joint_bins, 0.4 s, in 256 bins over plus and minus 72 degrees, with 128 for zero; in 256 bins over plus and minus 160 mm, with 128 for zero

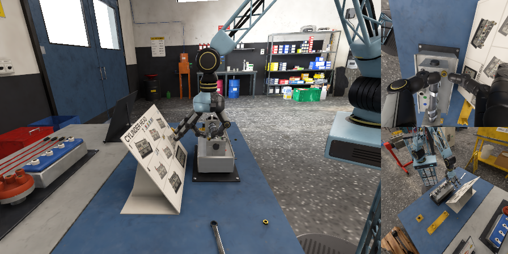R joints -48 26 -14 112 8 43 -9, 539 360 178, 0 0 -100, 78 63 0, 14, tips 0 -20 158, 30 122 159, 0 17 160, -30 125 157. Torso joints 549. Base. Camera 149 944 465, 60 -73 -33, -78 -62 -3

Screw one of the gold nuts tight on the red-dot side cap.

141 127 144 128 118 128 64 25 128 128 128 128 128 128 128 128 128 128 128 128 128 128 128 128
